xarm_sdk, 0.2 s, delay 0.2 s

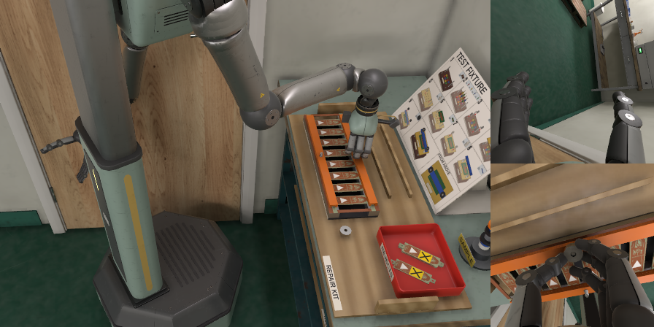R 500 -322 849, -1 -1 -100, -62 -78 1, 18, tips 0 -16 143, 23 13 145, 0 20 146, -23 1 140. L -217 254 655, -87 -17 -47, -50 39 77, 126, tips 0 76 145, 23 -74 147, 0 -74 147, -23 -74 147. Base. Camera -353 -1021 1845, 39 58 -71, 85 -53 3
right.set_servo_cartesian([499.9, -322.2, 848.8, 179.4, 0.2, -38.5])
right.set_gripper_position(121)
right.move_thumb(0.0, -16.1, 143.3)
right.move_index(23.0, 13.1, 144.9)
right.move_middle(0.0, 19.6, 146.5)
right.move_ring(-23.0, 0.7, 140.0)
left.set_servo_cartesian([-217.1, 253.8, 655.0, 121.2, -25.2, -93.3])
left.set_gripper_position(850)
left.move_thumb(0.0, 75.7, 144.9)
left.move_index(23.0, -74.1, 146.5)
left.move_middle(0.0, -74.1, 146.5)
left.move_ring(-23.0, -74.1, 146.5)
base.move(0.0, 0.0, 0.0)

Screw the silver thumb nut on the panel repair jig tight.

right.set_servo_cartesian([502.3, -323.3, 849.8, 179.5, -0.2, -64.2])
right.set_gripper_position(20)
right.move_thumb(0.0, 13.4, 125.7)
right.move_index(23.0, -1.9, 138.6)
right.move_middle(0.0, -6.0, 134.9)
right.move_ring(-23.0, 0.2, 139.9)
left.set_servo_cartesian([-217.7, 254.0, 655.0, 121.2, -25.1, -93.3])
base.move(-0.2, 0.1, 0.0)
